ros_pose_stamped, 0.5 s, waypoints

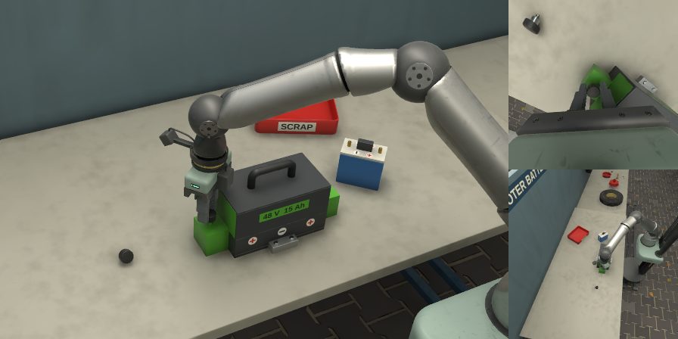R 473 449 925, 0 0 -100, 65 -76 0, 25. Camera -519 916 1918, 68 -39 -63, -45 -89 6
pose: {position: {x: 0.4731, y: 0.4485, z: 0.9254}, orientation: {x: 0.937, y: 0.349, z: 0.002, w: 0.001}}
gripper: {position: 0.0246}

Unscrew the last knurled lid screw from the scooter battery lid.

pose: {position: {x: 0.4670, y: 0.4504, z: 0.9255}, orientation: {x: 0.625, y: 0.781, z: 0.003, w: -0.001}}
gripper: {position: 0.0184}
